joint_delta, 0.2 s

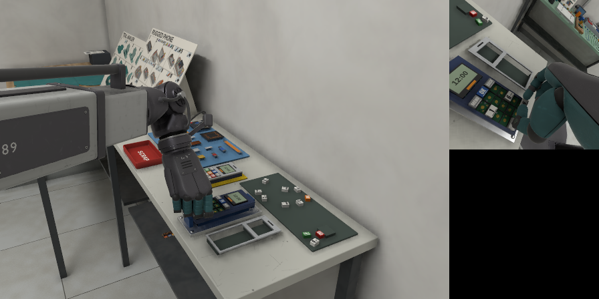R joints -20 80 91 -26 -96 129, 577 105 37, 9 10 -99, -28 -95 -12, 0, tips 17 34 104, 19 59 104, 7 34 82, -8 30 74, -18 32 66. Torso joints 698. Base. Camera 176 -379 479, 63 64 -43, 72 -70 1

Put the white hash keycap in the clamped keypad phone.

R499496501500503501500t500502498i500499499m500500499r500500498l501500500 B500500500
